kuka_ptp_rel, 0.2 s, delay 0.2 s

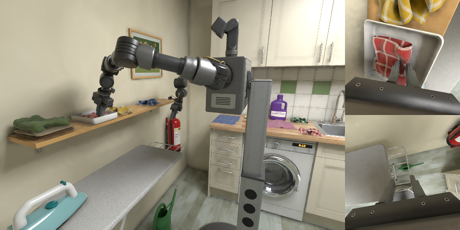R joints 98 24 -116 121 -65 -25 2, 499 -164 1101, 35 4 -94, 3 -100 -4, 40. L joints 110 38 -120 79 -59 4 -136, 684 371 1220, 37 1 -93, -93 -1 -37, 18. Torso joints 947. Base. Camera -136 1072 1451, 44 -87 -23, -89 -45 -1

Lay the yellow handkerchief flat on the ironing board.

R: PTP_REL {A1 0.07, A2 -0.05, A3 -0.01, A4 0.27, A5 -0.12, A6 -0.11, A7 0.31}
L: PTP_REL {A1 1.35, A2 1.36, A3 0.38, A4 3.21, A5 -0.56, A6 -1.71, A7 1.25}
